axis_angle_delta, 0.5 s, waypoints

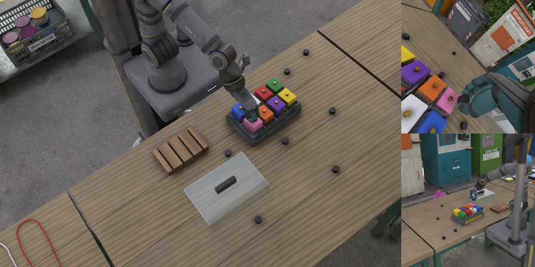R 428 88 129, 0 0 -100, 100 -2 0, 15, tips 13 25 104, 20 53 105, 5 54 105. Base. Camera 1025 -375 1285, -47 23 -85, 57 81 -10

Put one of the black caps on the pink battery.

position: 0.1 1.5 -1.4; rotation: 0.30 -0.19 0.93 1.0; gripper: 0.0; thumb: 0.0 0.8 -0.2; index: -0.1 -0.3 -0.1; middle: 0.0 -0.4 -0.1
base: 0.0 0.0 0.0
